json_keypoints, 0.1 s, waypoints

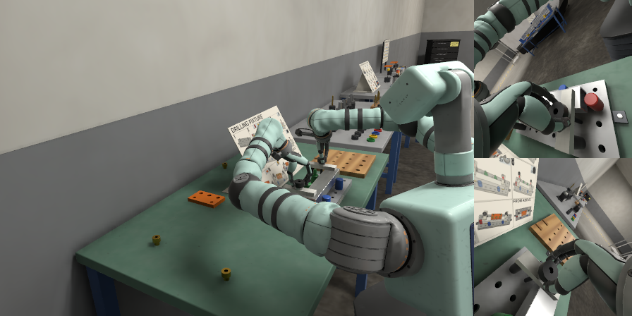R 674 -213 116, 0 0 -100, 52 -85 0, 29, tips 3 18 104, 22 58 105, 6 60 105. L 554 -6 117, 0 -1 -100, 32 95 -1, 29, tips 19 -18 104, 18 -62 105, 2 -58 105. Base. Camera -258 661 589, 83 -45 -34, -49 -87 -4
{"right": {"points": [674.1, -213.4, 236.4, 661.0, -192.3, 116.5, 686.5, -233.7, 116.3], "thumb": [3.4, 18.0, 103.8], "index": [21.7, 58.4, 105.1], "middle": [6.3, 60.2, 105.1]}, "left": {"points": [553.8, -4.6, 237.1, 561.9, 17.9, 117.0, 545.9, -28.9, 117.3], "thumb": [19.0, -17.9, 104.4], "index": [18.2, -62.3, 105.2], "middle": [1.8, -57.5, 104.6]}, "base": [0.0, 0.0, 0.000]}

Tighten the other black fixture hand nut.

{"right": {"points": [674.0, -212.4, 237.0, 659.9, -189.8, 117.1, 687.1, -234.2, 116.9], "thumb": [4.4, 16.0, 103.8], "index": [21.6, 59.5, 105.1], "middle": [6.3, 63.2, 105.1]}, "left": {"points": [552.6, -4.7, 237.7, 561.1, 19.5, 117.5, 543.7, -30.2, 117.8], "thumb": [20.0, -16.9, 103.4], "index": [18.2, -65.3, 105.2], "middle": [1.8, -60.5, 104.6]}}
